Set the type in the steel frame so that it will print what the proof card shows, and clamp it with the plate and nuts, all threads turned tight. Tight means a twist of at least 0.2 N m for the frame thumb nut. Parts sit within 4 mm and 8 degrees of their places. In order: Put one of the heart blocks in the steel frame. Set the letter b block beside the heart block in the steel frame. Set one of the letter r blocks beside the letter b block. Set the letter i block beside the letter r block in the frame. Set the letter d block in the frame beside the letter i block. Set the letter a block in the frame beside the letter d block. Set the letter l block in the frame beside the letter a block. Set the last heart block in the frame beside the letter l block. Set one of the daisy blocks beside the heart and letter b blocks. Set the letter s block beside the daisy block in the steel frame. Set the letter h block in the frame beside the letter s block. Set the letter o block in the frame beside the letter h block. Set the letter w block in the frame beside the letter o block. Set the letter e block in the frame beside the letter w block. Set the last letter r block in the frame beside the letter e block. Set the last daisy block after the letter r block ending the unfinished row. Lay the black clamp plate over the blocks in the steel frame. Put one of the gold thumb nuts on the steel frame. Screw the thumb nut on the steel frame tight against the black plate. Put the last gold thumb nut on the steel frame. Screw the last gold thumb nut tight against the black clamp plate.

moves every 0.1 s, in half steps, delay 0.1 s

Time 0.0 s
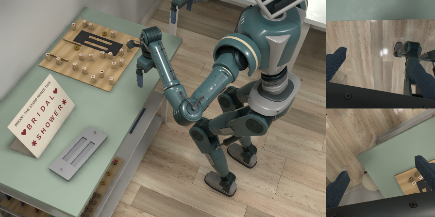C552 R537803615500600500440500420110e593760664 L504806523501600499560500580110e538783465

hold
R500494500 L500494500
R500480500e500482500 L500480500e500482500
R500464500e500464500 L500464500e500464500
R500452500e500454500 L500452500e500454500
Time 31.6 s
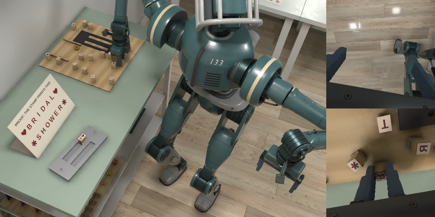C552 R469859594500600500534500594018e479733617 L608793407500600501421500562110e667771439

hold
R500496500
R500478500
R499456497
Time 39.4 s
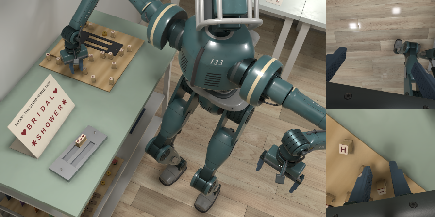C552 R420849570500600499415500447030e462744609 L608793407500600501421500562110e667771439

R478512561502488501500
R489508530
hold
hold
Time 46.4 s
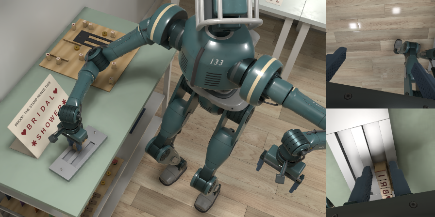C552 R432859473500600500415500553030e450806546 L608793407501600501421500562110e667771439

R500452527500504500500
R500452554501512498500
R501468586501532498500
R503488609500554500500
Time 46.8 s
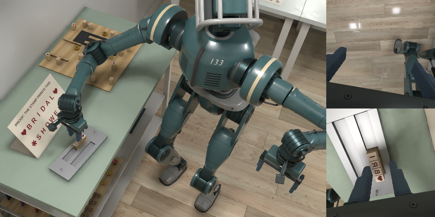C552 R432849480500600499419500558030e448803552 L608793407500600501421500562110e667771439

R501498622500570500500
R500500623501578498500
R501500622501580498500
R501502622501580498500
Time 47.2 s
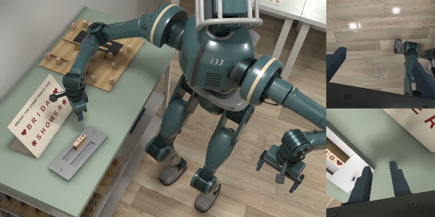C552 R432848506500600500458500591030e448799577 L608793407500600501421500562110e667771439

R500502619501580498500
R501500613501576498500
R502498606501572498500
R502498602500570500500
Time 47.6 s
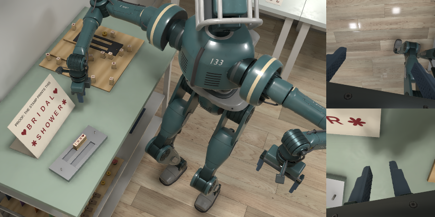C552 R432848531500600500515500599030e452779600 L608793407500600501421500562110e667771439

R501500606500572500500
R499498614500578500500
R498498620500582500500
R499500623500582500500
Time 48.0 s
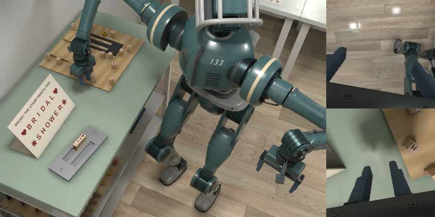C552 R433848554500600500564500577030e456743602 L608793407501600501421500562110e667771439

R499502623500582500500
R497506622500580500500
R500512621500572500500
R500514616500558500500
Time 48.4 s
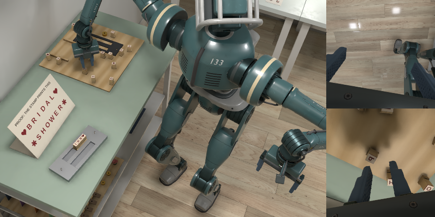C552 R432849580500600500596500527030e464731604 L608793407500600501421500562110e667771439

R501510601500540500500
R500508576501522498500
R501506547
R501504521
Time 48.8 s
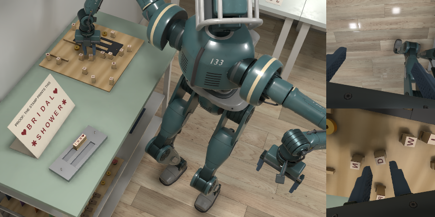C552 R432851599500600500600500502030e469731608 L608793407500600501421500562110e667771439

R502500505502500501500
R500500500
hold
R500508500
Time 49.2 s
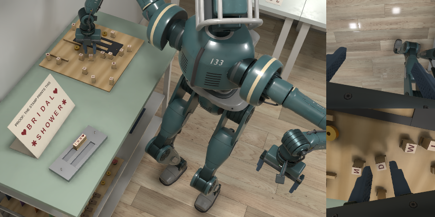C552 R432852601500600500600500502030e469731609 L608793407500600501421500562110e667771439

R500524500
R500534500
R500534500
R500524500500498500470
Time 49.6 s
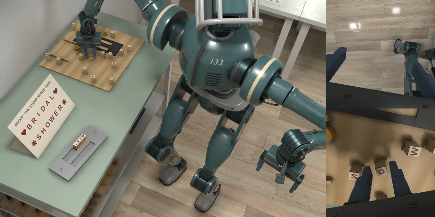C552 R432857601500600500600500502030e467734609 L608793407501600501421500562110e667771439

R500512500
R500502500500500500500
hold
R500500500
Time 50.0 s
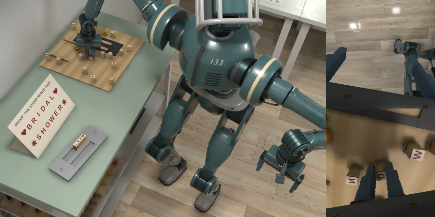C552 R432859601500600500600500502017e465736608 L608793407500600501421500562110e667771439

hold
R500490500
R500472500e519482507
R499450493
R502436479500496500500
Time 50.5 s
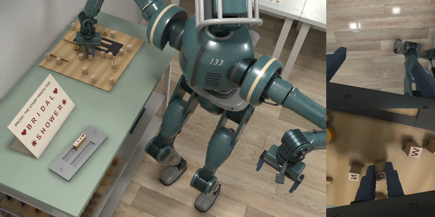C552 R432855601500600500600500502017e467734609 L608793407501600501421500562110e667771439

R500438451500486500500
R499460417500470500500
R496482393502452501500e480494474
R497496382504436502500e467510477
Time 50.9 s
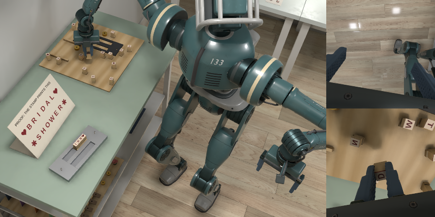C552 R432844587499600501598500518017e470726606 L608793407501600501421500562110e667771439

R496500379504426502500
R496502379502424501500
R495502377504422502500
R495500377504422502500
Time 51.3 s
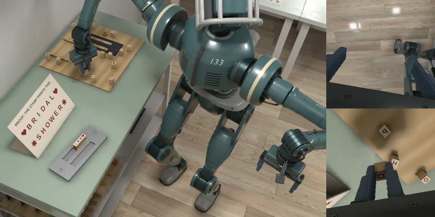C552 R431844562498600503575500566017e462731601 L608793407501600501421500562110e667770439

R497500391504432502500
R497500427502454501500
R498500454499472502500
R498498463499478502500
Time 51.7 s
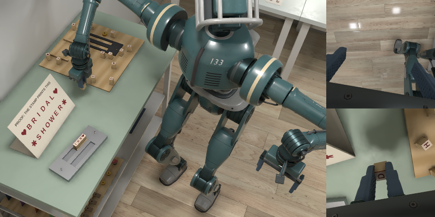C552 R431844542496600504541498591017e454747600 L608793407501600501421500562110e667770439

R499500462502478501500
R498500463502478501500
R496500469502478501500e508644515
R496500464502476501500e515666501
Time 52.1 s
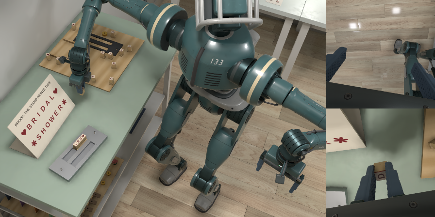C552 R430844535494600504526498597017e452762601 L608793407501600501421500562110e667770439

R497500453502472501500
R498500445504466502500
R498500441504464500500
R498500434504460500500
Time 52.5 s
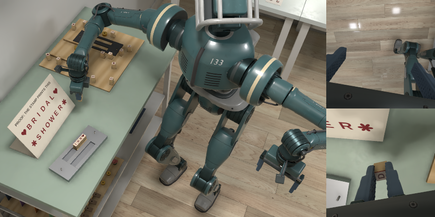C552 R430844525493600504504496600017e453790597 L608793407500600501421500562110e667771439

R497500413504446500500
R497500391506432501500
R496500379507424499500e476520378
R495500377509424500500e478500379
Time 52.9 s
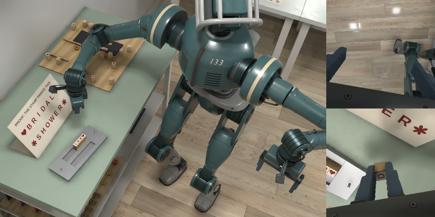C552 R430844505492600506462492592017e450802578 L608793407501600501421500562110e667771439

R494500378507426499500
R496502379507434499500
R495508385504452500500
R496518402502470501500
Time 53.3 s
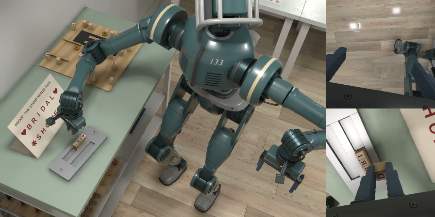C552 R429844479490599508421487560017e447802551 L608793407501600501421500562110e667771439

R501536440500486500500
R504548475
R502546496
R503534504498500499500
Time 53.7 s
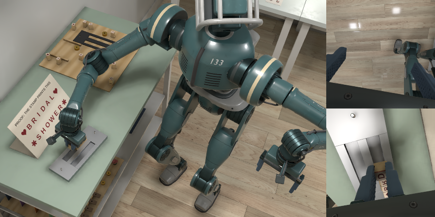C552 R429852468489599508416486552017e450802537 L608793407501600501421500562110e667771439

hold
hold
hold
hold
R499504502
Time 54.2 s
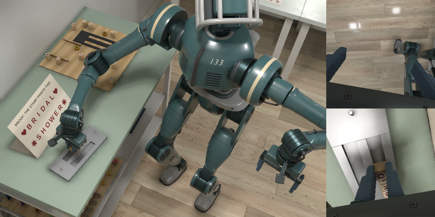C552 R430855468489599507416487552017e451803538 L608793407500600501421500562110e667771439

R500508504
R502510505
R503510504
R502508501
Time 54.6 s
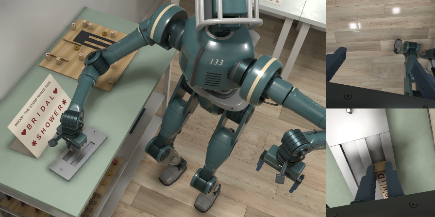C552 R430856469489599507416487552017e451804539 L608793407500600501421500562110e667771439

R503504499
R504502497498500499500
R500504500494500490500
R497506501490500484500
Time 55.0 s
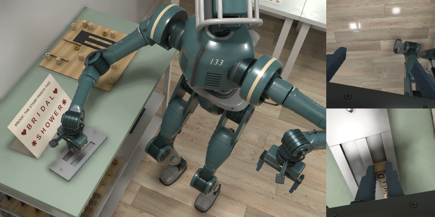C552 R430857469490599506416488552017e451805539 L608793407500600501421500562110e667771439

R498508504490500484500
R502508505494500490500
R501508503
R500506500498500499500
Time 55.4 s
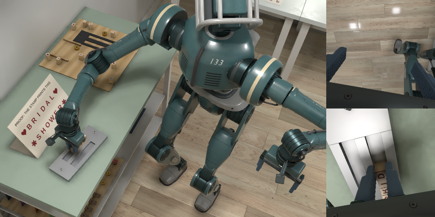C552 R430859469500600500415500553017e451805542 L608793407500600501421500562110e667771439

hold
hold
R500504500500500500513
hold
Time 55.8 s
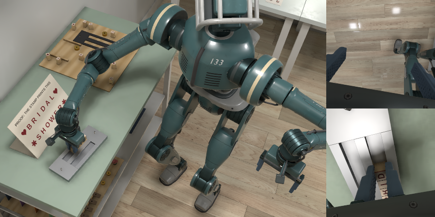C552 R430859469500600500415500553017e451805542 L608793407500600501421500562110e667771439

hold
hold
R502494501
R502478501
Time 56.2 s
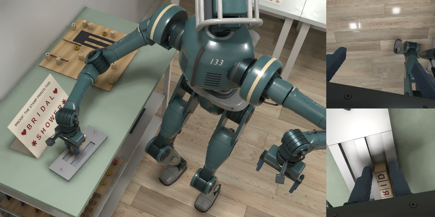C552 R430860469500600500415500553030e451806542 L608793407500600501421500562110e667771439

R501458507
R508448529
R518452554500498500500
R528472586503494499500
